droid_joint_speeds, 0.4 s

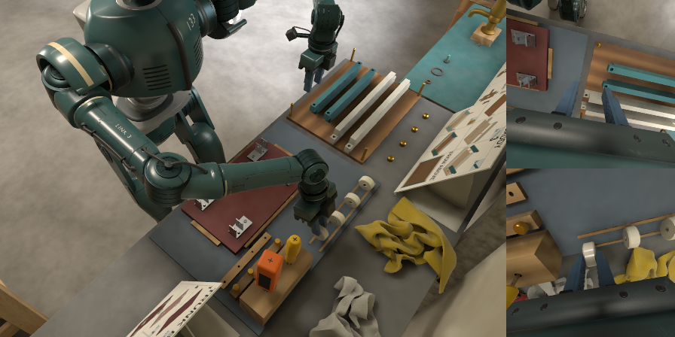R joints 82 5 -96 63 -109 72 -118, 586 13 83, 29 1 -96, -2 100 0, 19. L joints 98 82 -92 131 95 -93 50, 324 314 195, 0 -2 -100, -1 100 -2, 40. Torso joints 399. Base. Camera 754 -457 963, -37 45 -81, 75 66 2

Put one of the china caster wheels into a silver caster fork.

[0.34, 0.42, 0.15, 0.73, 0.21, 0.38, 0.19, 0.86, 0.00, 0.00, 0.00, 0.00, 0.00, 0.00, 0.00, 0.64, 0.000, 0.000, 0.000, 0.000]
